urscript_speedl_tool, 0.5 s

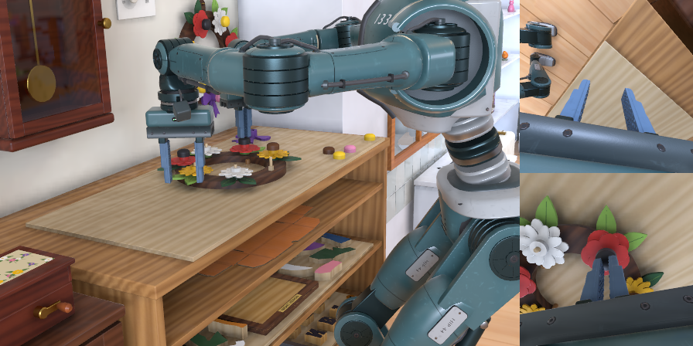R -56 409 1773, 0 100 0, 87 0 50, 9. L -147 347 1184, 0 100 0, -100 0 6, 46. Base. Camera 492, -1 28 96, 100 4 0

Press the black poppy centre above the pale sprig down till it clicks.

speedl(in_tool([0.001, 0.000, 0.036, 0.00, 0.00, 0.00]), a=5) # right
rq_move(233) # right
speedl(in_tool([0.000, 0.000, 0.000, 0.00, 0.00, 0.00]), a=5) # left
rq_move(149) # left
set_base([0.000, 0.000, 0.000])
